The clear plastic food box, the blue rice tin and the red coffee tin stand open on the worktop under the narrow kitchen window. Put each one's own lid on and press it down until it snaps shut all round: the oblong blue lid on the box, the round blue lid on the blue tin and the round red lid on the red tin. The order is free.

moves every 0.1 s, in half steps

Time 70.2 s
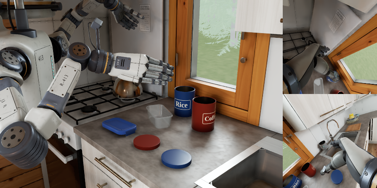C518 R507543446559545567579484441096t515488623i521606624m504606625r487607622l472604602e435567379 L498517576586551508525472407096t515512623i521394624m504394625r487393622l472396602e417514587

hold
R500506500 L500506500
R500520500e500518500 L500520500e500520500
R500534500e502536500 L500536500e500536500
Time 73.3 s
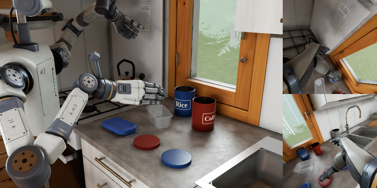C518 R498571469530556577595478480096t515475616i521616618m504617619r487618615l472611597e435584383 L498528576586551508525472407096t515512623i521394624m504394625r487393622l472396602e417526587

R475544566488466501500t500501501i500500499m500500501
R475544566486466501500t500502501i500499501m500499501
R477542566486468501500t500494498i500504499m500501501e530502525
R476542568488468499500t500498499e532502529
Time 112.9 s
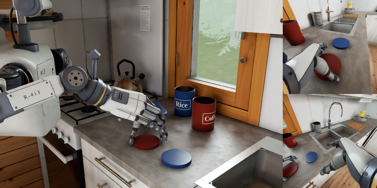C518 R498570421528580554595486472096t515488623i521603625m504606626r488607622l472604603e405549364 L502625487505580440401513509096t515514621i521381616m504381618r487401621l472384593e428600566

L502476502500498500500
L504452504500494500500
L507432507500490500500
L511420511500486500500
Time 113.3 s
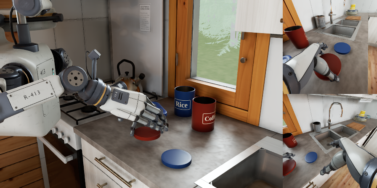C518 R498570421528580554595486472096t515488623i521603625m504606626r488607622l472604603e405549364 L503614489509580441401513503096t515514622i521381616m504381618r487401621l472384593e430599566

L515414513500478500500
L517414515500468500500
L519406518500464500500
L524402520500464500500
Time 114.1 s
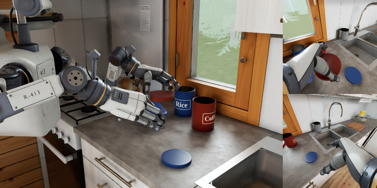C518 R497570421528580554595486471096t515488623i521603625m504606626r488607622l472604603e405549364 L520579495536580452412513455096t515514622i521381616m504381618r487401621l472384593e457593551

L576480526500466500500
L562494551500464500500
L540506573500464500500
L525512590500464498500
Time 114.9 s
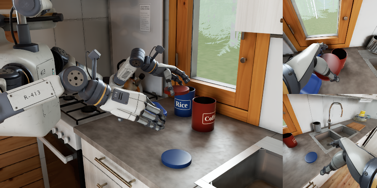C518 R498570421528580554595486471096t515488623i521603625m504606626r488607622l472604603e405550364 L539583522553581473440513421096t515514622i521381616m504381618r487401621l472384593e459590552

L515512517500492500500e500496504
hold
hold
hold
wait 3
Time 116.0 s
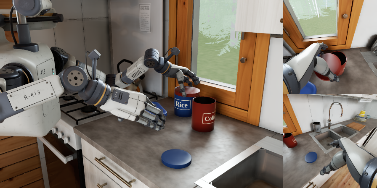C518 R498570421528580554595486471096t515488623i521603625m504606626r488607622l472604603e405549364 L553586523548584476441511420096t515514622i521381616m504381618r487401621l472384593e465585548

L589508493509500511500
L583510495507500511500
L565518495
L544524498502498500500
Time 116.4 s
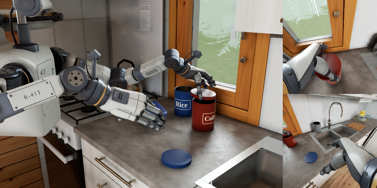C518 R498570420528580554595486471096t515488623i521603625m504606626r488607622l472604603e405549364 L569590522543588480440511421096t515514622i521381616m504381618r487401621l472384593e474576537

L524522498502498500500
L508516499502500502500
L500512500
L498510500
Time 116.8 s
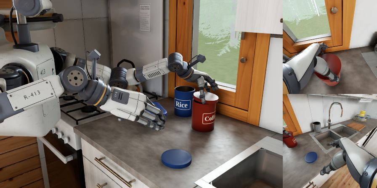C518 R498570421528580554595486471096t515488623i521603625m504606626r488607622l472604603e405549364 L571593521542589481440511421096t515514622i521381616m504381618r487401621l472384593e475575535

L494508504
L490504505
L487502507
L487502507
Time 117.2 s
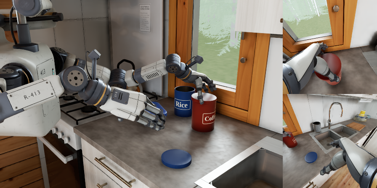C518 R498570421528580554595486472096t515488623i521603625m504606626r488607622l472604603e405549364 L568594523542589481440511420096t515514622i521381616m504381618r487401621l472384593e473577537

L490506505498500496500e491512517
L494508502497500492500e488514519
L498508500495500490500
L500510500493500487500
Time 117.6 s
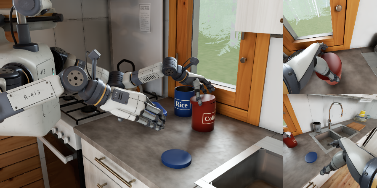C518 R498570421528580554595486472096t515488623i521603625m504606626r488607622l472604603e405549364 L567595523548585478441513420096t515514622i521381616m504381618r487400621l472384593e471580540

L500508500495500488500
L500508500497500492500
L502508500496500496500
hold
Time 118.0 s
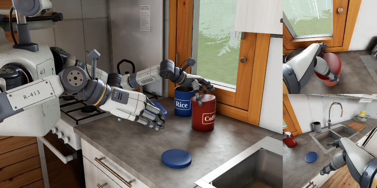C518 R497570421528580554595486472096t515488623i521603625m504606626r488607622l472604603e405549364 L567595523553581476442514420096t515514622i521381616m504381618r487400621l472384593e469583542

hold
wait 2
L498508502502502502500
L494510504
L494510500
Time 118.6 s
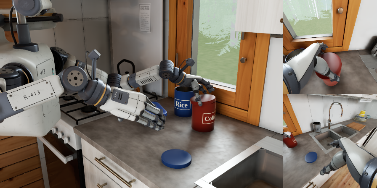C518 R497570420528580554595486471096t515488623i521603625m504606626r488607622l472604603e405549364 L567596523553581476441514420096t517513622i521381616m504381618r488400621l472384593e468583542

L496508494
L503508490
L509508491
L512508495
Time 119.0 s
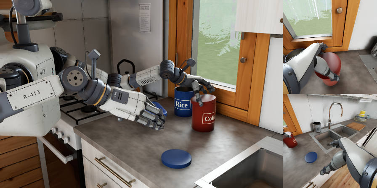C518 R497570421528580554595486472096t515488623i521603625m504606626r488607622l472604603e405549364 L568596522553582476442514420096t516512622i521381616m504381618r487399621l472384593e469583541

L514508501
L509506509500500502500
L501504514
L493502513
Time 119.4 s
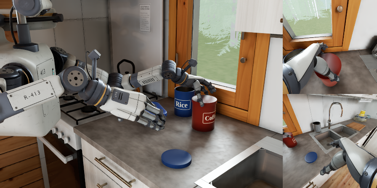C518 R498570420528580554595486471096t515488623i521603625m504606626r488607622l472604603e405549364 L569596524552582476441514420096t516514622i521381616m504381618r487400621l472384593e469582541

L487502509
L488502501
L490504495
L496504494
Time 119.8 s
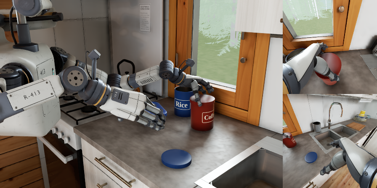C518 R497570421528580554595486472096t515488623i521603625m504606626r488607622l472604603e405549364 L567596524552582476441514420096t516513622i521381616m504381618r488399621l472384593e468584543

L502506494
hold
hold
hold
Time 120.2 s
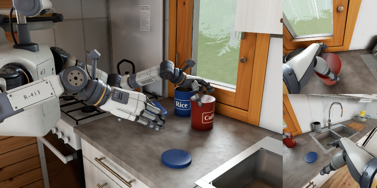C518 R497570421528580554595486472096t515488623i521603625m504606626r488607622l472604603e405549364 L567597524552582476441514420096t516512622i521381616m504381618r488399621l472384593e468584542

hold
hold
Lt498496501r500505501
Lt501500500r500500501
Lt500502499i500498499m500498499r500498500l500498498
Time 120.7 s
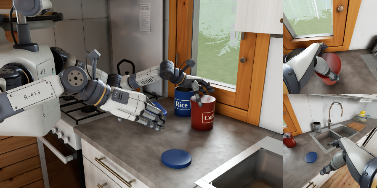C518 R498570421528580554595486472096t515488623i521603625m504606626r488607622l472604603e405549364 L567597524552582476441514420096t517512622i521381616m504381618r488397621l472384593e468584542

Li500501501m500501501l500501501
hold
hold
Lr500502500
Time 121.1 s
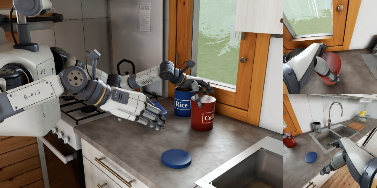C518 R498570421528580554595486472096t515488623i521603625m504606626r488607622l472604603e405549364 L567597523552582476441514420096t516514621i521382617m504382619r488395620l472385594e468584542

L500496498
hold
L500494500r500503501
L500492500
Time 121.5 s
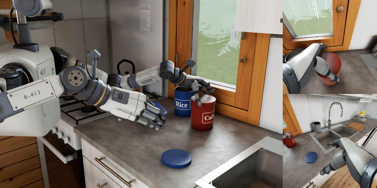C518 R498570421528580554595486472096t515488623i521603625m504606626r488607622l472604603e405549364 L567596523552582476441514420096t516514621i521382617m504382619r487396620l472385594e468584542

L500484500
L500478500
L500476500r501502500
L500480500t500504498r501496500
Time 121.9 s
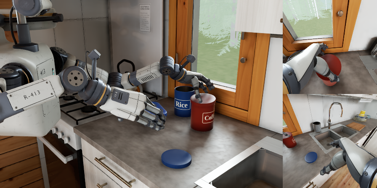C518 R498570421528580554595486472096t515488623i521603625m504606626r488607622l472604603e405549364 L567592523552582476441514420096t516514621i521382617m504382619r488398621l472385594e469582542

Lt498507497i500501500r500484494
Lt498507496
Lt498505497
Lt500503498
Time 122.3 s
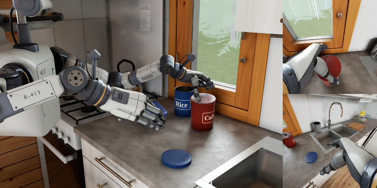C518 R498570421528580554595486472096t515488623i521603625m504606626r488607622l472604603e405549364 L567591523552582476441514420096t514521617i521383617m504382619r488383615l472385594e470581542

Lt501490506i500511507m500513507r500512506l500511508
L498500500r500512506
L496500502498500498500i500513506m500513505r500511505l500511507
L496498502t500488503i500515503m500512501r500510502l500509506
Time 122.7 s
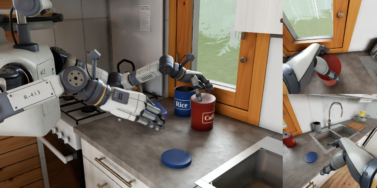C518 R498570421528580554595486472096t515488623i521603625m504606626r488607622l472604603e405549364 L567591523553581475441513420096t515512623i521396625m504396625r488394621l472397602e469582542

L496498502498500498500t500489501m500512500r500514501
L494496502498500498500t500492501i500513500m500512500r500513500
L494496502t500498500i500505500m500506500r500511500l501502501
Lt500495500i500505500m500505500r500505500l501502501
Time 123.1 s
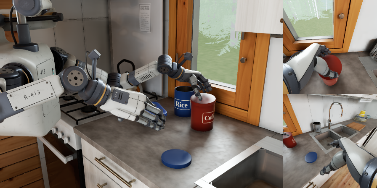C518 R498570421528580554595486472096t515488623i521603625m504606626r488607622l472604603e405549364 L566590524554581474442513420079t515503624i521409625m504408625r488410621l472402606e468583543

L498500500t500495500i500503500m500504500r500503500
Ll500503501
L500504500498502498500t500496500l500507503
L500512500i500502500m500501500
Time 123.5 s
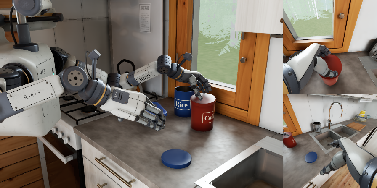C518 R497570421528580554595486472096t515488623i521603625m504606626r488607622l472604603e405549364 L565590524554580474441513420070t515496624i521412625m504412625r488412621l472407608e468583544

L500518500500500500500t500492500i500505500m500503500
L500528502t501487500i500507500m500504500
L500536502t500499500i500499500m500500501r498500501
L498544502t500504500m500498500r498501501
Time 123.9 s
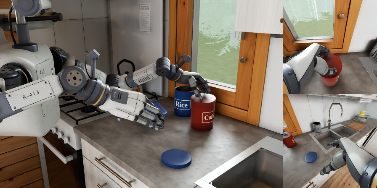C518 R497570420528580554595486472096t515488623i521603625m504606626r488607622l472604603e405549364 L565592524556579475442516420059t515489625i521416625m504413626r491409620l473410609e467585544

L500548502
L500552500r496505502
L502552502m499500500
Lt499503500r494506503l499500500
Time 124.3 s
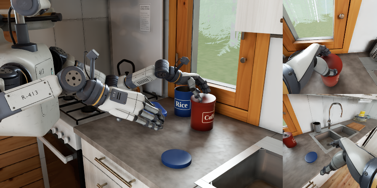C518 R497570420528579554595486471096t515488623i521603625m504606626r488607622l472604603e405549364 L565592524558578476442519421064t516492625i521413625m505412625r493408620l473410609e466586544

L504540502t498504499r493507503
L506518500r493508503e506490500
L508500499t498504499r492509502
L504486500t500501500
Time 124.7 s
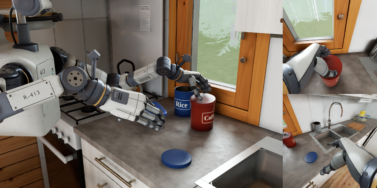C518 R497570420528580554595486471096t515488623i521603625m504606626r488607622l472604603e405549364 L565590524555580476441516421068t514496624i521413625m504412625r487413622l473411609e468584544

L500484500t500499500r494505501
L500488500
Lr500498499
Lr502496499
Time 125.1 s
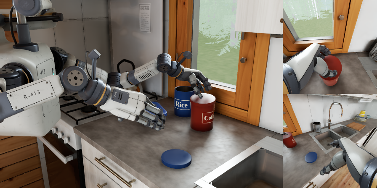C518 R498570421528580554595486471096t515488623i521603625m504606626r488607622l472604603e405549364 L565589524554580474441514420067t515495624i521413625m504412625r484416623l472412610e469582544

Lr502496499
L502502500r503497499
L508508499t500500501
L508510497
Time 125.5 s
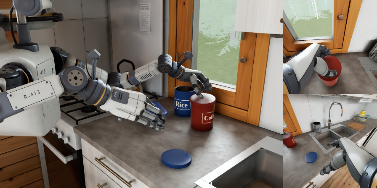C518 R498570421528580554595486472096t515488623i521603625m504606626r488607622l472604603e405549364 L566590523554580474441513420067t515495624i521413625m504412625r487412621l472411609e469582543

L504506498
L502504498
L500510500
L500520500
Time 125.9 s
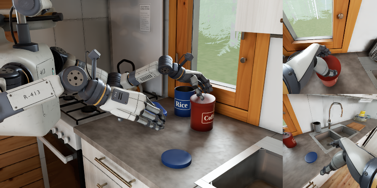C518 R497570421528580554595486472096t515488623i521603625m504606626r488607622l472604603e405549364 L567591523554580474441514420067t515495625i521413625m504412625r488412621l472411609e469582543

L498532502
L498542502
L498550502r498501502
L500556502r496503502
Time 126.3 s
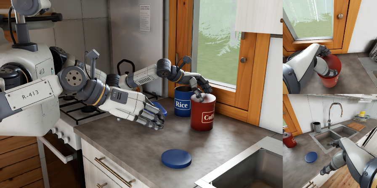C518 R497569420528580554595486471096t515488623i521603625m504606626r488607622l472604603e405549364 L566592523557578476442518421067t516494625i521413625m505412625r492408620l473411609e467584543

L500560502r495505503
L502562504t499500499r494506503l499498500
Lr493506503
L506548504t497500499r492507503l498499500
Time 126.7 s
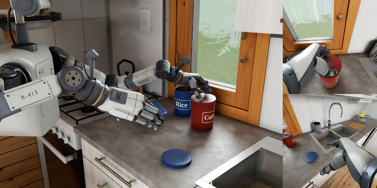C518 R497570420528579554595486471096t515488623i521603625m504606626r488607622l472604603e405549364 L566592523558578476442519421066t517493624i521413625m505412625r492407621l473409608e467585544

L508522503r492509503
L508500501t496501500r492510502
L504484500t498501500r494511502l500501500
L500484500t500501500r495507501e508484503
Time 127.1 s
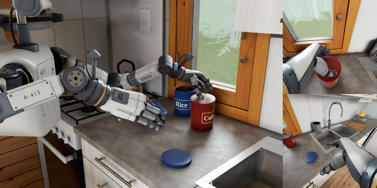C518 R498570421528580554595486471096t515488623i521603625m504606626r488607622l472604603e405549364 L567589523554580475441515420067t514494624i521413625m504412625r485416623l472410609e469583542

L500490500r497503500
Lr500497499
L500498500r502496499l501499500
Lr502495499l501498500
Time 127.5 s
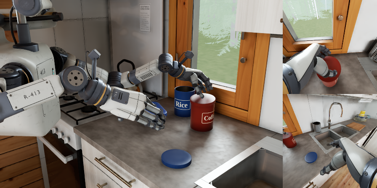C518 R498570421528580554595486472096t515488623i521603625m504606626r488607622l472604603e405549364 L567588523554580474441513420067t514494624i521413625m504412625r485414622l471409609e469581543

L500500500t501511500i500489500m500489500r501489500l501494498
L500502500500504500500t501520498i500483499m500478498r502480498l501487493
L498504500500506500500t501522495i500477494m500480497l500481489
L498504500498506500500t500516495i500484495m500484496r502483496
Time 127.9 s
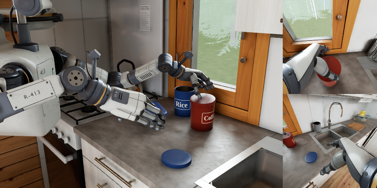C518 R498570421528580554595486472096t515488623i521603625m504606626r488607622l472604603e405549364 L566589523553580472439513422096t515514621i521393623m504392623r487395621l473396603e469582544

L500504500498504500500m500493497r501489496l499489493
L500504502500504500500
L498504502500506502500r500497499
L498504500500506502500l500499499
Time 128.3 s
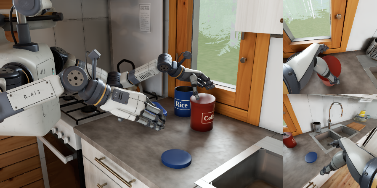C518 R498570421528580554595486472096t515488623i521603625m504606626r488607622l472604603e405549364 L566589523551580470436512424096t515520619i521387620m504387621r488386618l472389597e468582545

L500504500500506500500
L500504498500506500500
L498504500500504500500
L498504500500504500500
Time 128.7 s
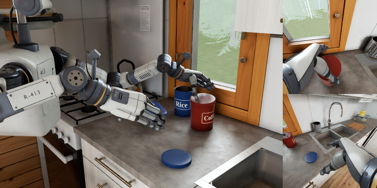C518 R498570421528580554595486471096t515488623i521603625m504606626r488607622l472604603e405549364 L566590523550580468433512427096t515520619i521387620m504387621r488386618l472389597e468582546

L500502500500506500500
L500502500500506500500
L500508502500504500500
L500518500
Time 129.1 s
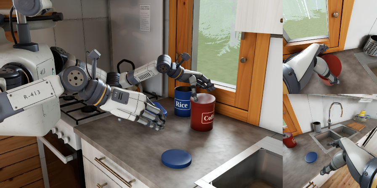C518 R498570421528580554595486471096t515488623i521603625m504606626r488607622l472604603e405549364 L566592523549580466430512429096t515520619i521387620m504387621r488386618l472389597e467583547

L500524500
L500524498
L502520500
L504514504
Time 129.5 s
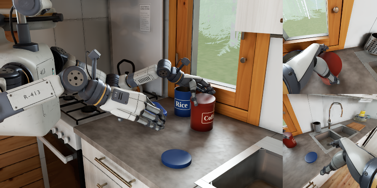C518 R498570421528580554595486471096t515488623i521603625m504606626r488607622l472604603e405549364 L566596523549580466430512429096t515520619i521387620m504387621r488386618l472389597e466585547

L504508506
L503502508
L505500508
L505500506
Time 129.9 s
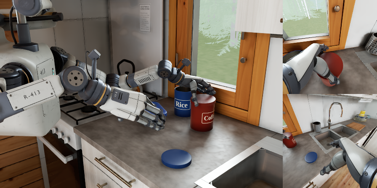C518 R498570421528580554595486472096t515488623i521603625m504606626r488607622l472604603e405549364 L567597525549580466430512429096t515520619i521387620m504387621r488386618l472389597e466585547

L504500506
L504498504
L504498504t500499500
hold
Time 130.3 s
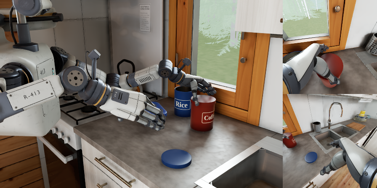C518 R498570421528580554595486471096t515488623i521603625m504606626r488607622l472604603e405549364 L568597525549580466430512429096t515520619i521387620m504387621r488386618l472389597e466584547

L500500500
L496500496
L495500494t500499501
hold
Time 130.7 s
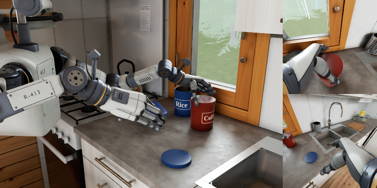C518 R498570421528580554595486472096t515488623i521603625m504606626r488607622l472604603e405549364 L567597525549580466431512429096t515519619i521387620m504387621r488386618l472389597e466585547

hold
hold
L497492492t500496502i500507503m500505503r500507504l500506504
L491484487500502500500t500488505i500513505m500511504r500513504l500510507
L493474489m500511504r500513503l500510507
